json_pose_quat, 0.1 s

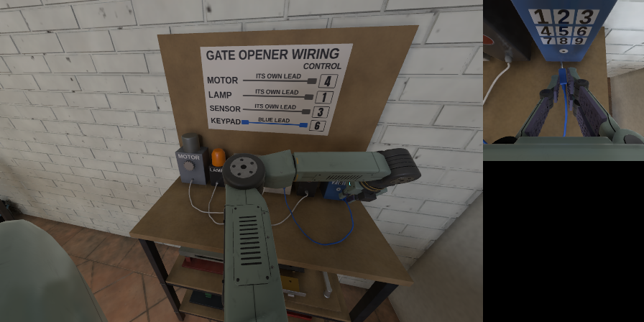R 829 5 81, 49 24 -84, 44 -90 0, 12. Base. Head 36 29. Camera 230 53 489, 71 51 -49, 58 -81 0
{"arm": {"position": [0.829, 0.005, 0.081], "rotation": [0.064, -0.935, -0.215, -0.275], "gripper": 0.012}, "base": [0.000, 0.000, 0.000], "head": [0.624, 0.515]}

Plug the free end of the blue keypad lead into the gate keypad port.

{"arm": {"position": [0.832, 0.006, 0.081], "rotation": [0.060, -0.938, -0.203, -0.275], "gripper": 0.007}, "head": [0.621, 0.515]}
